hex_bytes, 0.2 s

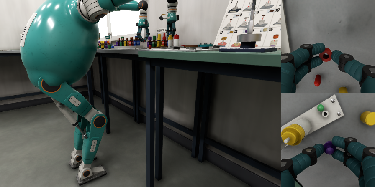R 205 -54 1176, 0 100 0, -18 0 98, 10, tips 0 -14 145, 12 14 146, -12 13 146. L 24 -44 1344, 1 100 0, 81 -1 59, 10, tips 0 13 145, 12 -13 146, -12 -15 146. Base. Camera 883, 0 28 96, 100 2 0

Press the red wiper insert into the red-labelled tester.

9108E5739800800800FFF800800800800800800800800800776627722800800800FFF800800800800800800800800800800800800
